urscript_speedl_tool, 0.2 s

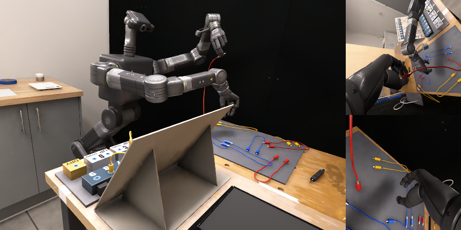R 309 310 1024, 13 98 -16, 75 0 66, 34, tips 15 22 124, 24 71 125, 6 72 125, -10 40 66, -21 39 60. L 260 19 1152, 49 85 -19, 35 0 94, 9, tips 15 -35 124, 23 -59 125, 7 -59 125, -10 -43 56, -22 -42 50. Base. Camera 1292, 3 32 95, 100 -8 0

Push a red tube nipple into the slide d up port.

speedl(in_tool([0.084, -0.038, 0.020, 0.14, 0.16, 0.46]), a=5) # right
rq_move(164) # right
set_thumb([0.000, 0.000, 0.000]) # right
set_index([0.000, 0.000, 0.000]) # right
set_middle([0.000, 0.000, 0.000]) # right
set_ring([0.000, 0.000, 0.000]) # right
set_little([0.000, 0.000, 0.000]) # right
speedl(in_tool([0.000, 0.000, 0.000, 0.00, 0.00, 0.00]), a=5) # left
rq_move(255) # left
set_thumb([0.000, 0.000, 0.000]) # left
set_index([0.000, 0.000, 0.000]) # left
set_middle([0.000, 0.000, 0.000]) # left
set_ring([0.000, 0.000, 0.000]) # left
set_little([0.000, 0.000, 0.000]) # left
set_base([0.000, 0.000, 0.00])
